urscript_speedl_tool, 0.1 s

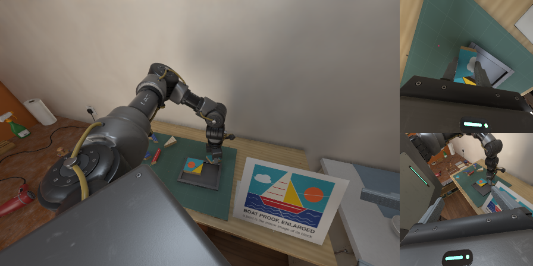R 240 235 61, -69 41 60, 66 0 75, 110. L 81 613 483, 7 99 11, 10 10 -99, 38. Base. Camera 1633, 0 67 74, 100 0 0

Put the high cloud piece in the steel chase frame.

speedl(in_tool([0.000, 0.000, 0.000, 0.00, 0.00, 0.00]), a=5) # right
rq_move(0) # right
speedl(in_tool([-0.025, 0.039, 0.011, -0.26, -0.15, 0.71]), a=5) # left
rq_move(191) # left
set_base([0.000, 0.000, 0.00])
